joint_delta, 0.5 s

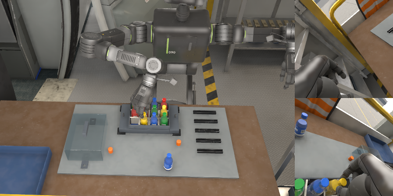R joints 120 39 -101 114 -112 95 -77, 514 -173 110, 5 -2 -100, 86 -50 6, 5, tips 15 32 124, 16 59 126, 7 45 63, -10 43 56, -22 41 51. L joints 139 91 -94 115 89 -87 24, 402 432 211, 6 0 -100, -100 1 -6, 20, tips 15 -22 124, 15 -72 126, 7 -43 74, -10 -40 66, -21 -39 59. Torso joints 204. Base. Camera 1336 -132 1087, -69 -2 -73, -3 100 0

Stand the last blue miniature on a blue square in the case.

R525497521477528505453515t500490500i498511500m500499507r500498506l501498505 L500500500500500500499499t500500500i501500499m500500500r500500499l499500500 B500500500
